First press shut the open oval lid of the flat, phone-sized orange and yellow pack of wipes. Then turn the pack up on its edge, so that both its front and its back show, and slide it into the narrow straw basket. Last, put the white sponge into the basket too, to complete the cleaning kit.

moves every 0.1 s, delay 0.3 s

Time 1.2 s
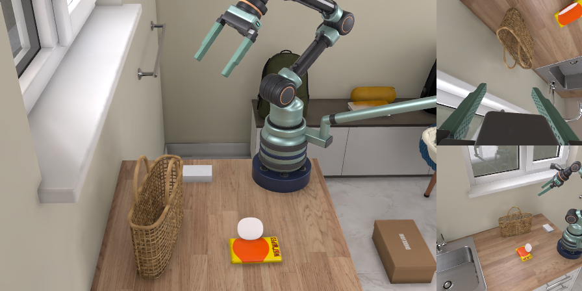C534 R496621510444571458569512429080

hold
R500500500508490506500
R500500500520475515460
R500500500529464522460
R500500500531461524460
R500500500532460524464
R500500500532460524500
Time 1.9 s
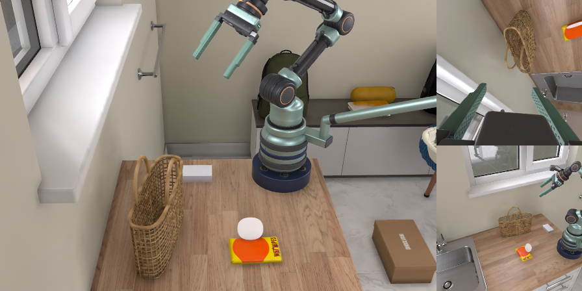C534 R496621510444571458582540458068

R500500500532460524500
R500500500532461524500
R503508498526468517500
R506520495516480505500
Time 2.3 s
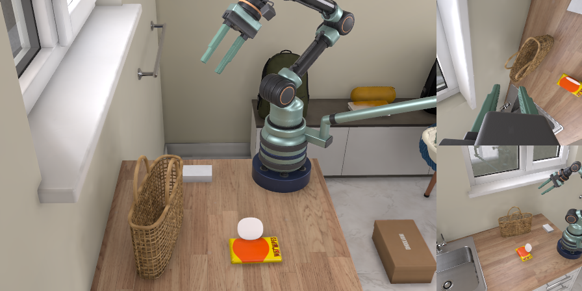C534 R496621510444571458566569528032

R510534492511488496500
R513543490510489493500
R515548489511488492500
R515550489512488491500
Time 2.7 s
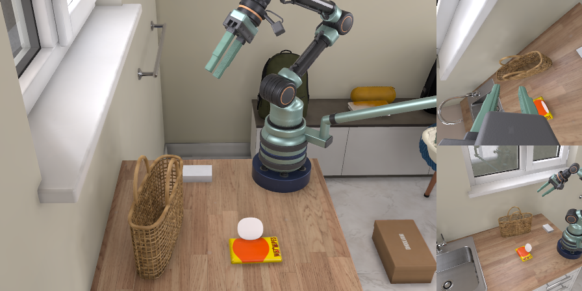C534 R498626508448575459542565564032

R515550489513487491500
R515550489512487492500
R515549489512487492500
R514548489512487492500
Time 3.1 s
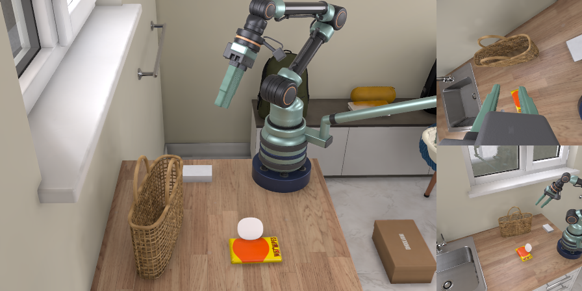C534 R504649504466588466535546582032

R513546488513487492500
R512544487513488492500
R513545487512488492500
R515547489512488493500
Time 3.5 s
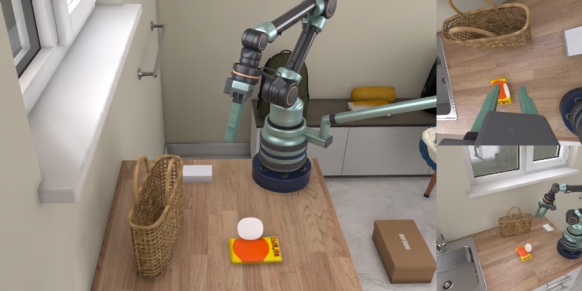C534 R510669500482596478523526594032

R516547491511487494500
R515545493509488495500
R514539495507489496500
R511531496506491497500
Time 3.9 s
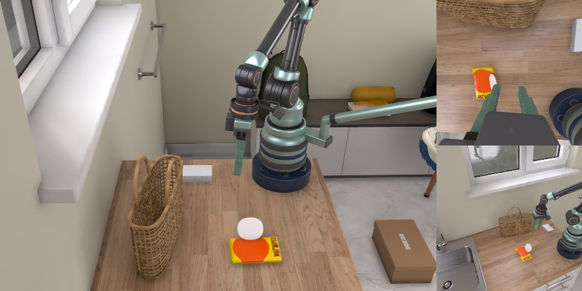C534 R515688496496600493507507599032

R507520497504494498500
R503509498502498499500
hold
hold
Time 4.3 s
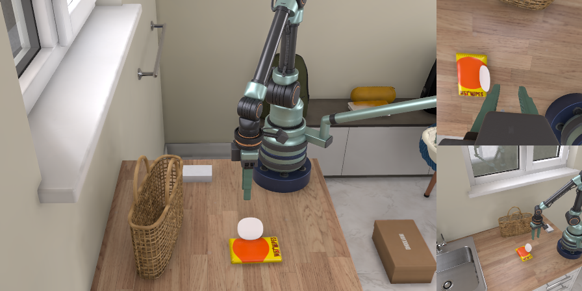C534 R520701494501600502495499600032

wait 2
R501512503502500499500
R502524505503501499500
R502530502
R502526495
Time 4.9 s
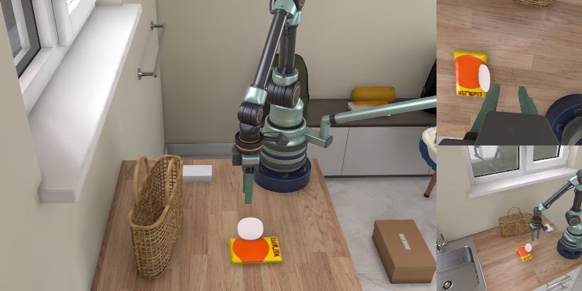C534 R520702494501600502494498600032

R502510482499500501500
R502494470
R502488462
R502491460499500501500
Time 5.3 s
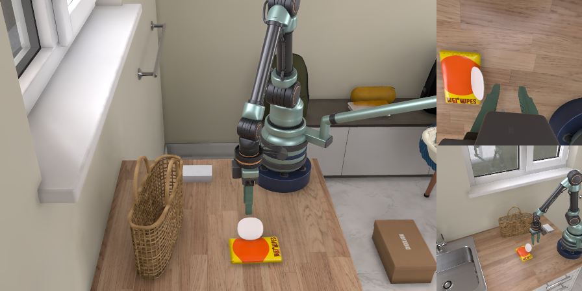C534 R521713494503600505495495600032

R502496460498500501500
R502501461498500501500
R502508469498500501500
R501512478498500501500
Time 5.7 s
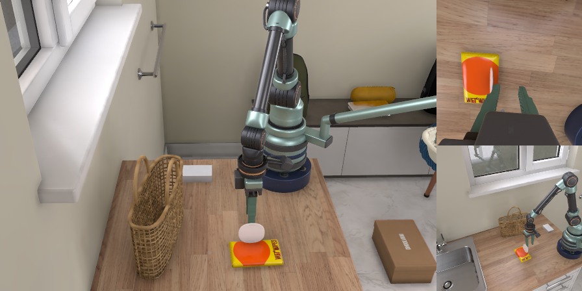C534 R522709478501600504495496600032

R501509488
hold
R500500500499500500500
hold
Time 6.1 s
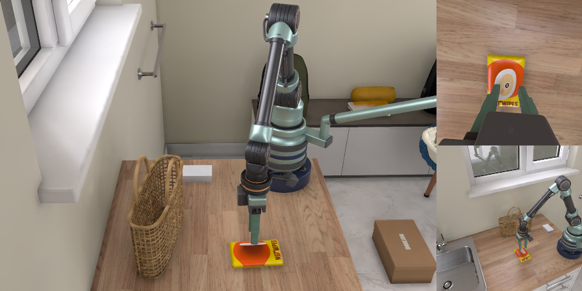C534 R523712467501600502495498600032

hold
R500507499500498500500
R500513497
R501516498500498500500
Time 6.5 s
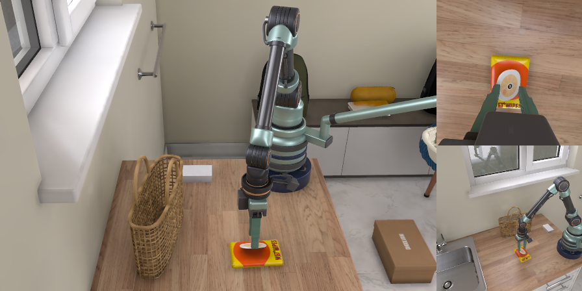C534 R523713466500600501495499600032

R500514499
R500513500
R500512500
R500513500
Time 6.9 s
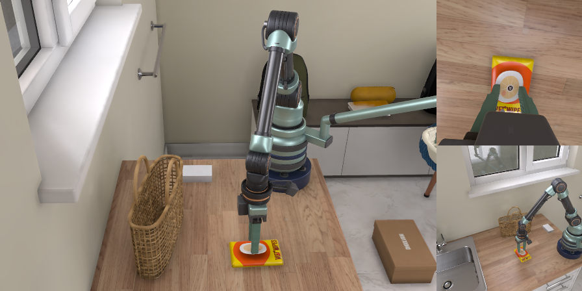C534 R523718466500600501493499600032

R500516501
R500515501
hold
hold
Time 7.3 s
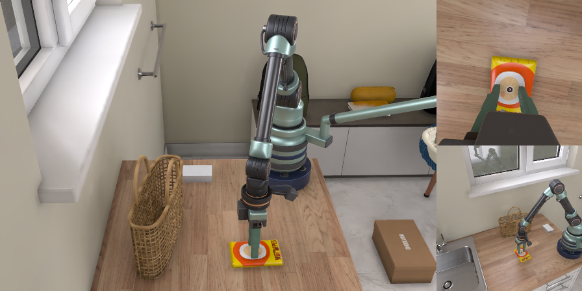C534 R523720465500600500493500600032

R500505501505500499500
R500496500509500497500
R501495499510501497500
R503496498509501498540
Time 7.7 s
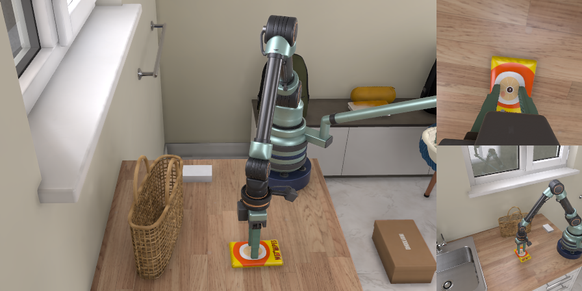C534 R523720465500600501493499600032

R504498498507501498540
R503498498506501499540
R502499499503501499521
R501500499501500500500
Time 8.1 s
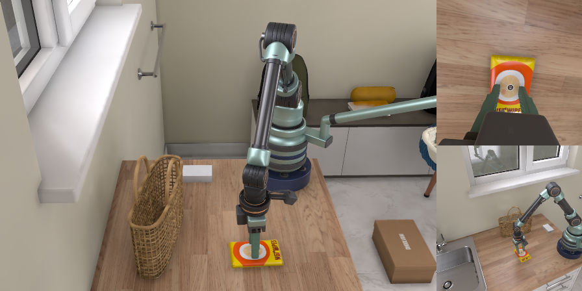C534 R524718464505599516493485599059

hold
hold
R499500500500500500500
hold
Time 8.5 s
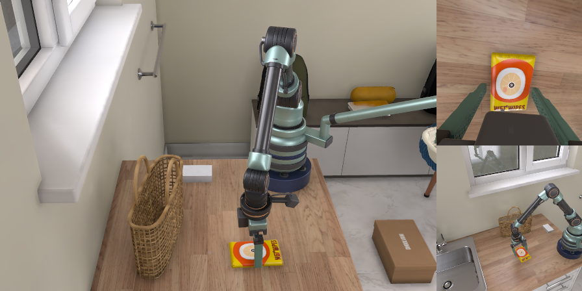C534 R524718464505598518494482598080

hold
hold
R500506500
R499512500
R499513500
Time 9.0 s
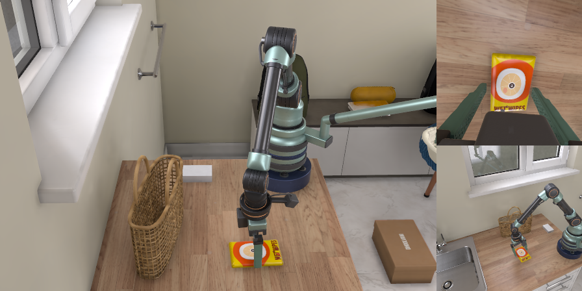C534 R524718464505598518494482598080

R500509500
hold
hold
hold
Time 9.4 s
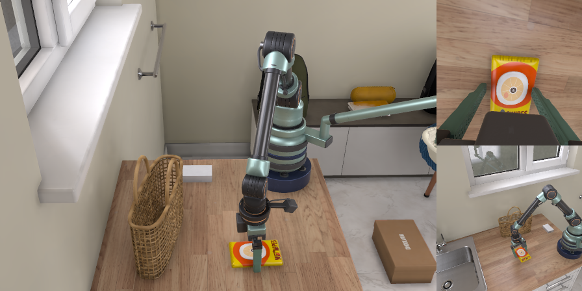C534 R524723464505598518494482598080

R500501500500500500480
hold
R499501500
hold
R498503501499501500500
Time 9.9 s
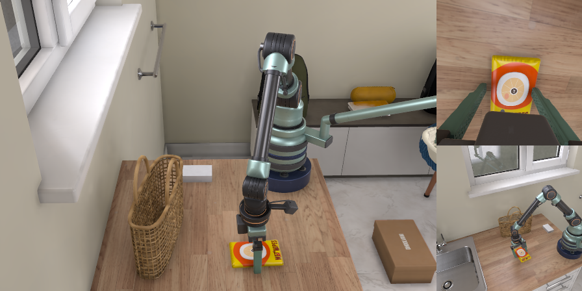C534 R524723464505598519494482598072

R498501501497508502494
R498499501495515504500
R499497499491517505500
R500494496488516505500
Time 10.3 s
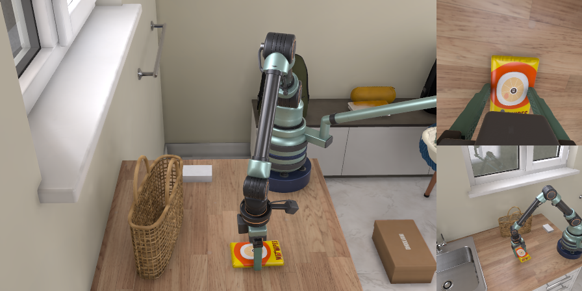C534 R524722464505598519495481598064

R499491493485513505500
R498488490483511505500
R496487487482508505500
R495487484481505505500
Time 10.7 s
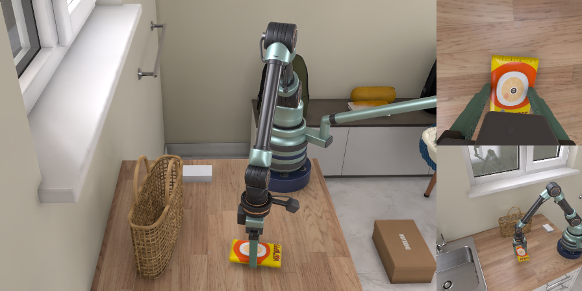C534 R523720463501600505518495598064

R494489481481502505500
R493492479481501505500
R493494479480500506500
R493494479480500506500
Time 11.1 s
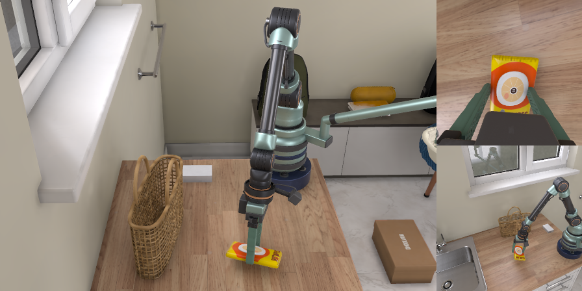C534 R521715456493597475527526593064

R493494479480500506500
R494495480480500506500
R495496482480500506500
R495496484480500506500
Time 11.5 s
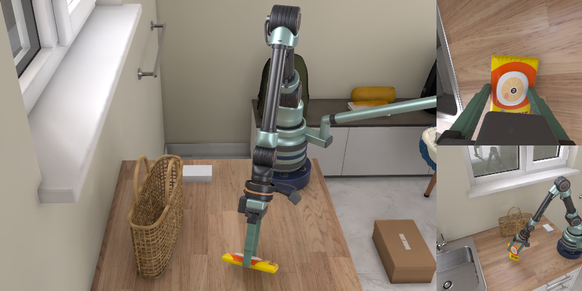C534 R518713448485585449524553581064

R496497487480500506500
R497497491480500506500
R499499496480500506500
R500501500480500506500
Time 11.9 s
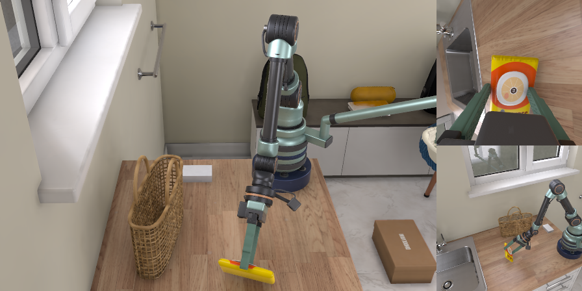C534 R516711441478566428519575563064

R502503504480500506500
R502504506480500506500
R502505506480500506500
R502505507481500505500
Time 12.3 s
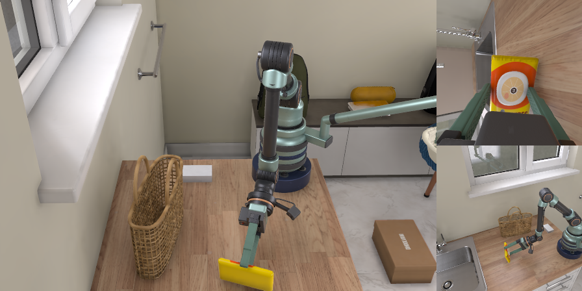C534 R516712441474541413511591539064

R501504505489500503500
R500504502497500502500
hold
hold
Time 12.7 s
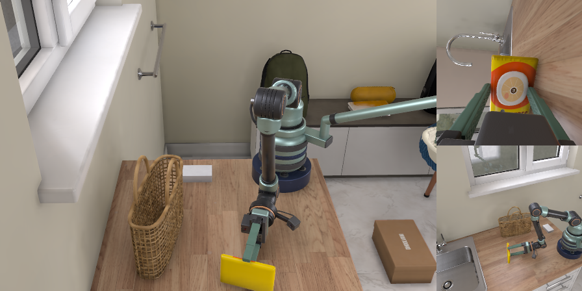C534 R517713443472515405506599514064

R500502501503500501510
R500501501505500500507
R500501499509500499500
R499501496512500498500
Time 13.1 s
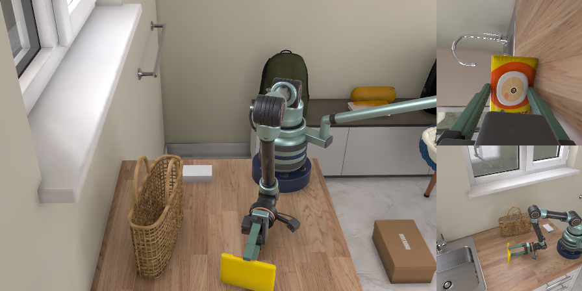C534 R517713443472515405505599514064

R499500497509500498500
hold
hold
hold
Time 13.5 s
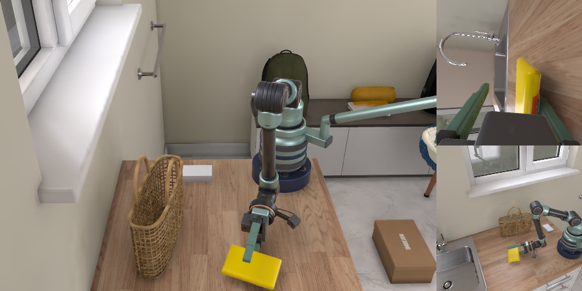C534 R517713443473527408508596526071

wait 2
R500500500500500500460
R500500500500500500460
R500500500500500500460
R500500500500500500463
hold
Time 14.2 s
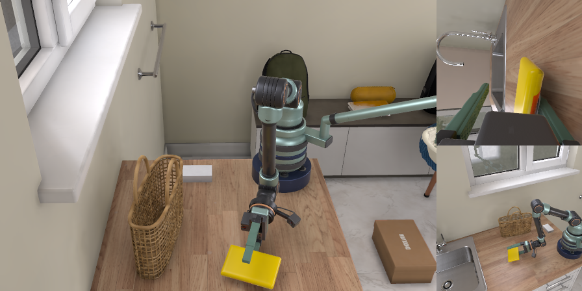C534 R517713443473528408508596527068

hold
hold
R500499500500500500494
R500493499
R500483499501500500500
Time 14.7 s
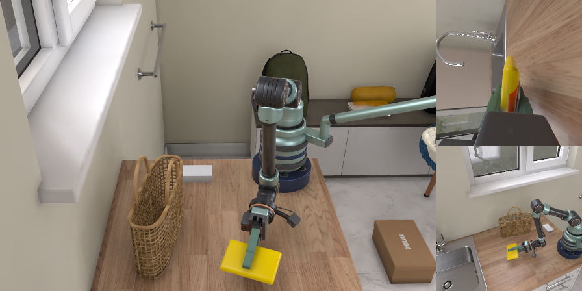C534 R517714443473528408508596527021

R500482500504497510500
R500489501509491530500
R500497500513486545500
R500500500515485550500
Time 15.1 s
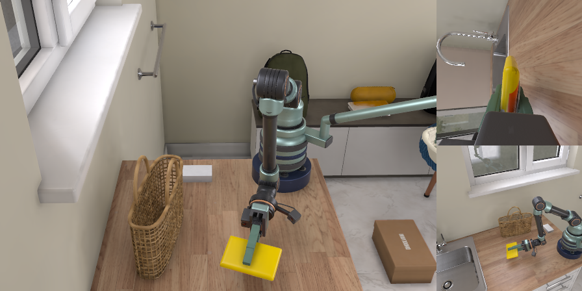C534 R517708443473529408503596529021

R500500500515485550500
R500500500515485550500
R500500500515484551500
R500500500515484551500
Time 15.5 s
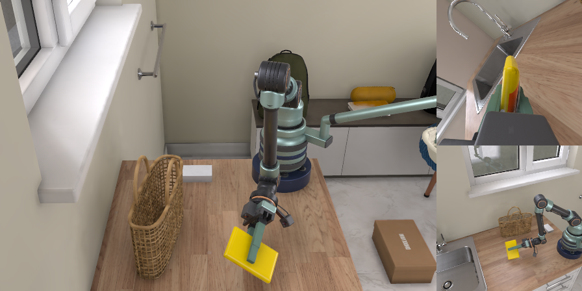C534 R517708443473529408438568540021

R500502500512488540500
R499505500506494521500
R499506500502498507510
R500505501501500501504
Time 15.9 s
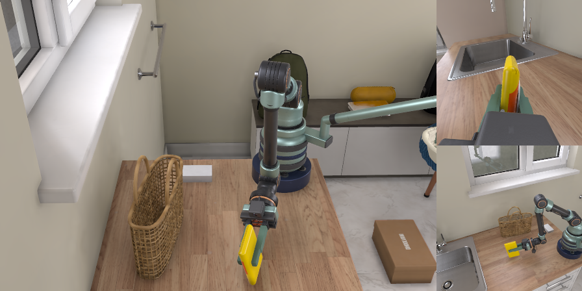C534 R517708443473529408406511531021

R500504501506500498500
R500499499512500496500
R500498500517500494500
R500498501519500494500
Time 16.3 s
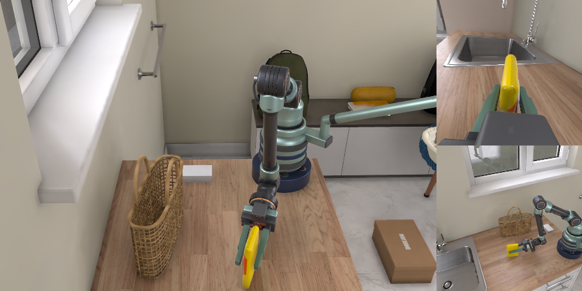C534 R517710443473531409404500528025

R500498502520500494500
R500498502521500494500
R501498503520500494500
R501499503520500494500
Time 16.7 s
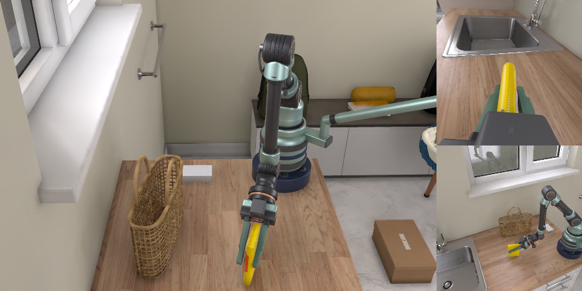C534 R517709443476555420404500528025

R501499503520500494500
R501499504521500494500
R501499504521500494500
R501499504520500494500
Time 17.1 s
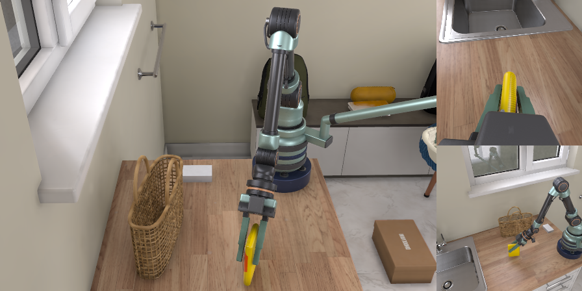C534 R517708444481575436404500528025

R501499505520500494500
R502499505520500494500
R502499504520500494500
R502499504520500494500
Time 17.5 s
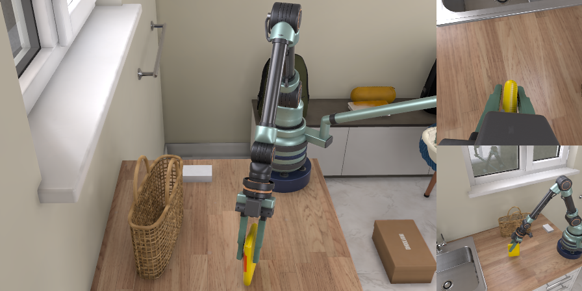C534 R518707445489593464404500528025

R501499504518500495500
R501500504515500496500
R500500503510500497500
R500500502505500498500
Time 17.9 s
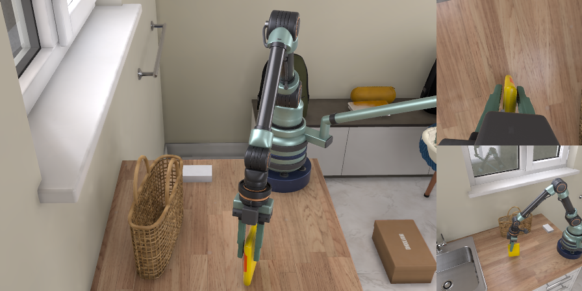C534 R518707446496599488404500528025

hold
R501500500500500500500
R500500500
R500500500500500500490
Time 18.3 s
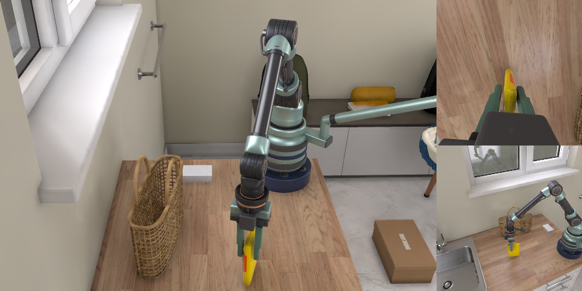C534 R519706447500600500404500528025

hold
hold
hold
R500494500
R499481500500500500491
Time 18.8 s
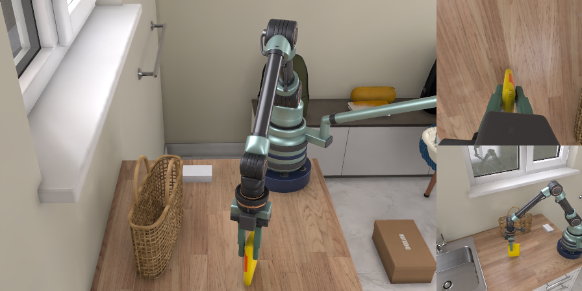C534 R519706447500600500404500528021

R493468499
R481460499500499500500
R471458499
R464460499500498500500
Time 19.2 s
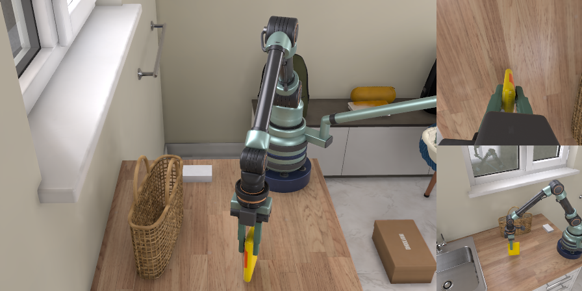C534 R518700447500600500404500528020

R461462498500498500500
R460463498500497500500
R459463498500497500500
R459463498500497500500
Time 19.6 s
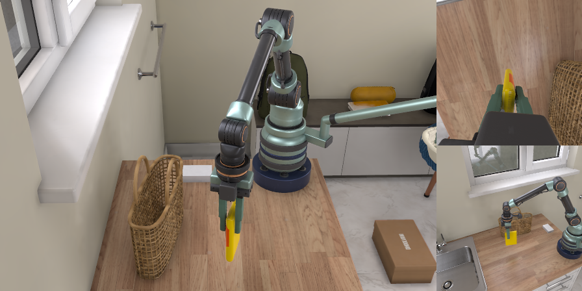C534 R506685447500600500403500526020

R459464498500496500500
R460464498500496500500
R461465498500496500500
R462466498499496501500
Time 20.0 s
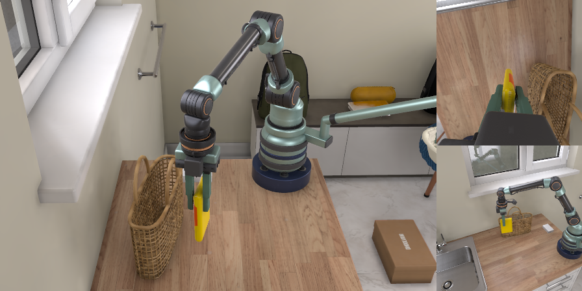C534 R489669446500600500402500522020

R463470502499496501500
R463478511500496500500
R467490520
R480506524500500500500
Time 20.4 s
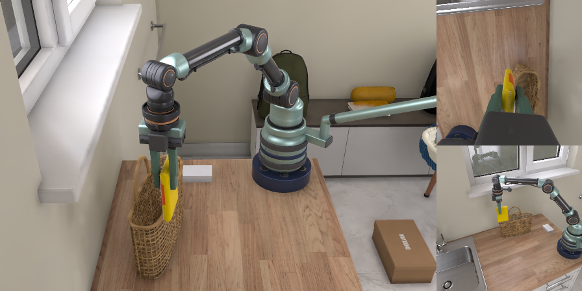C534 R473655445500600500401500516020

R494517525499502501500
R501519522499502501500
R502515516500502500500
R501508509
